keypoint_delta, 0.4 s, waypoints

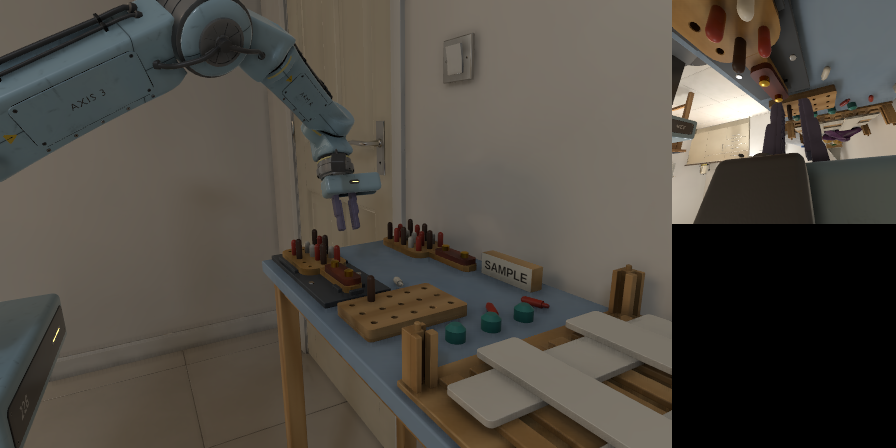R 7 175 749, 12 91 -39, 96 0 29, 15. Base. Camera 278, -1 23 97, 100 4 0

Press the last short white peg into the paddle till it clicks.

R560548496503464445505464439 B500500500
